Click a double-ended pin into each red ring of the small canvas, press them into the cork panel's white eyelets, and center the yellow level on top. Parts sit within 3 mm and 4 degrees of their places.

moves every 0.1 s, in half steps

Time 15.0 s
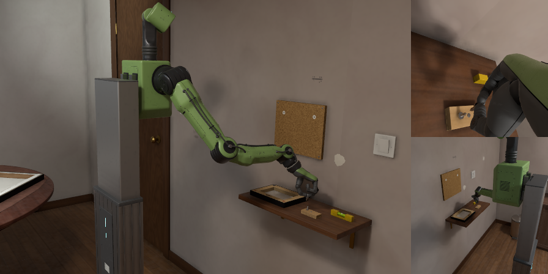C511 R613641650505598479600496505000t517537606i519553608m507544568r490542561e520587625

R419490580503468494500
R423496570504470496500
R431504559504474496500
R454520539503480497500
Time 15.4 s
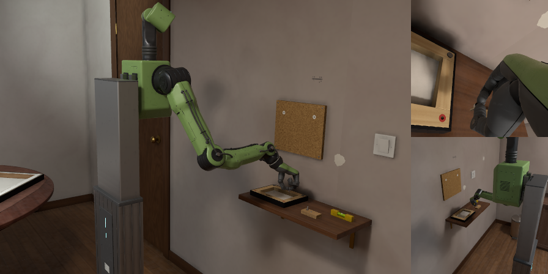C511 R597640665513598483596492527000t517537606i519553608m507544568r490542561e508593622

R476532519501488499500
R493532507500494500500
R497526503500496500500
R499514501
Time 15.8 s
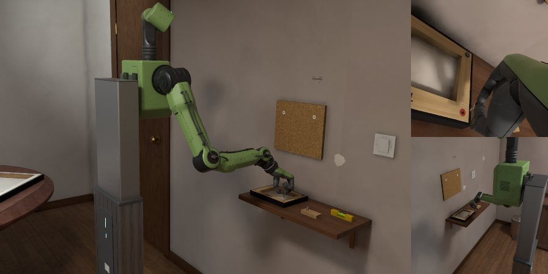C511 R594646667514598485594491533000t517537606i519553608m507544568r490542561e505595623

hold
hold
Rt501502500i500497499r500500499
hold
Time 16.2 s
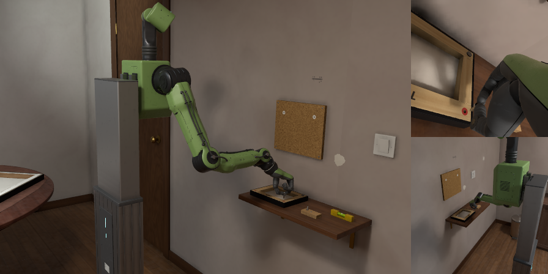C511 R594646667514598485594491533000t517537606i519553608m507544568r490542561e504595623

R501504501500494497500
R500506503500488492500
R497506503499486490500
R497504503499486490500
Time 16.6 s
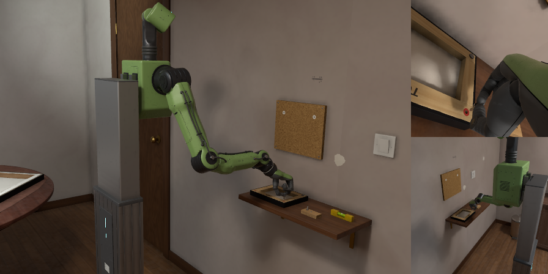C511 R594647667520597486591487540000t518537607i519552608m507544568r490542560e503595622

hold
hold
hold
R503502500499500501500
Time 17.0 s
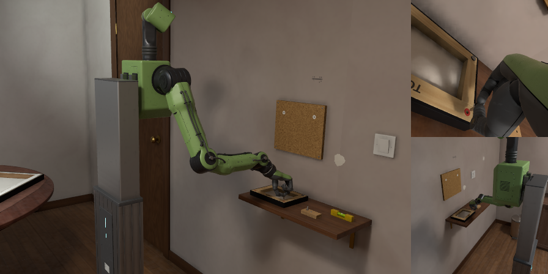C511 R594648668523596486589485543000t518537607i519552608m507544568r490542560e502596621

R503504500497500503500
R500506500
R500508500
R499510499
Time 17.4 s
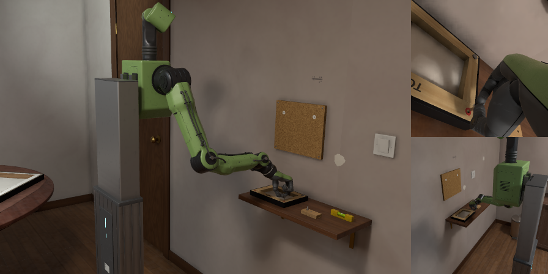C511 R594649667522596485589487543000t518537607i519552608m507544568r490542560e503596622

R500510500
R499512499500498500500
R499518499
R499524493i501497498
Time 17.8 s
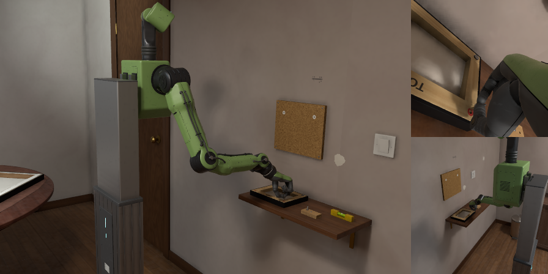C511 R594650668523596486589486544000t518537606i519553607m507544568r490542560e502596623

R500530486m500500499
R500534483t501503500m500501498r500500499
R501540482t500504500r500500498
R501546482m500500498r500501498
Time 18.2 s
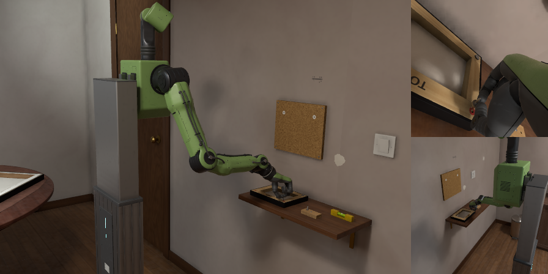C511 R594650668524596487588484544000t517538603i520553605m507544567r490542559e502596623

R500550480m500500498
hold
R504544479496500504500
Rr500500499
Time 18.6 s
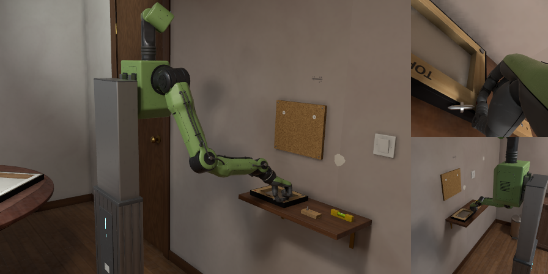C511 R594654667523596486588485544000t517540603i520551605m507544565r490543558e502596623

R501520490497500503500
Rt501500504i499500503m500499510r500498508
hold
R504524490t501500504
